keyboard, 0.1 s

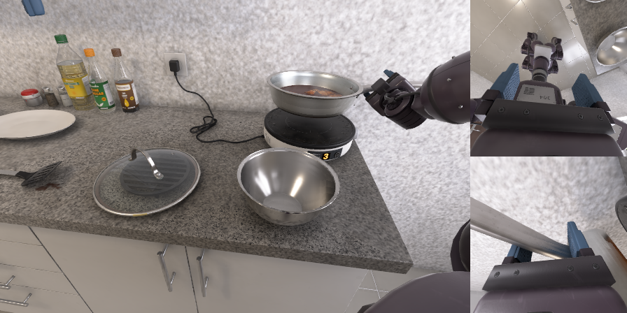R 416 246 701, 11 1 99, -59 81 5, 61. L -197 9 189, 0 100 0, 80 0 60, 94. Camera 1343, 0 58 82, 100 0 0

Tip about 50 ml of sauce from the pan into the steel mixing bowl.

R> x9
